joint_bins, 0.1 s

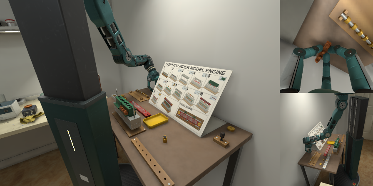R joints 9 22 63 -39 -95 -67, 476 -140 41, 9 -5 -99, 50 87 0, 12, tips 0 -19 153, 11 6 150, -10 6 150. Torso joints 820. Base. Camera -422 -417 395, 85 39 -37, 39 -92 -7

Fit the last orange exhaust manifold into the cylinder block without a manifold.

119 122 141 127 131 115 0 128 128 128 128 128 128 128 128 128 128 128 128 128
